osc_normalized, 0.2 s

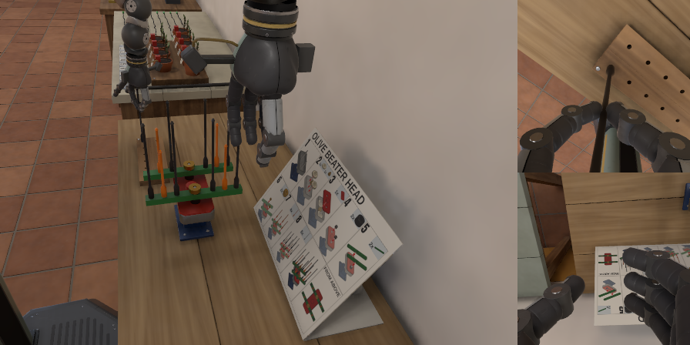R 505 -355 478, -1 1 -100, 0 100 1, 34, tips 0 -26 145, 23 25 147, 0 26 147, -23 25 147. L 364 423 158, -6 8 -100, 53 -84 -9, 1, tips 0 11 145, 23 -96 134, 0 -8 146, -23 -97 134. Base. Camera 356 -762 746, 29 76 -59, 95 -30 8

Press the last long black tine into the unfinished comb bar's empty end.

[0.000, 0.000, 0.000, 0.000, 0.000, 0.000, 0.46, 0.000, 0.000, 0.000, 0.000, 0.000, 0.000, 0.000, 0.000, 0.000, 0.000, 0.000, 0.000, 0.000, 0.000, 0.000, 0.000, 0.000, 0.000, 1.00, 0.000, 0.000, 0.000, 0.000, 0.026, 0.017, 0.000, 0.000, 0.000, 0.000, 0.027, 0.017, 0.000, 0.000, 0.000]
